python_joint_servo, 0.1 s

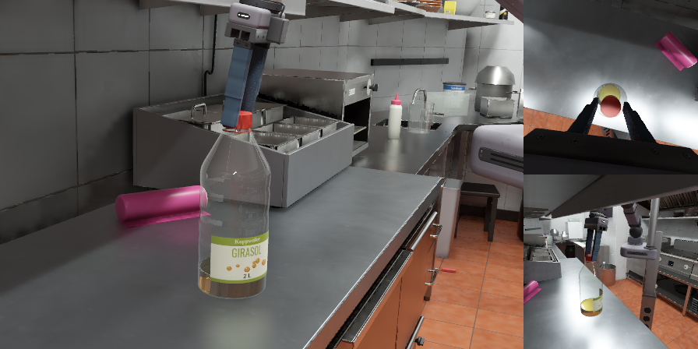R joints -78 45 54 -5 72 29, 204 563 283, 11 14 -98, 76 -64 -1, 58. Torso joints 940. Camera -721 914 414, 90 -38 -22, -38 -92 4
arm.servo_j([-1.357, 0.778, 0.944, -0.082, 1.262, 0.506])
arm.gripper.move(0.058)
torso.move(0.940)

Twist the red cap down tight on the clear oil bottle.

arm.servo_j([-1.340, 0.760, 0.975, -0.043, 1.233, 0.272])
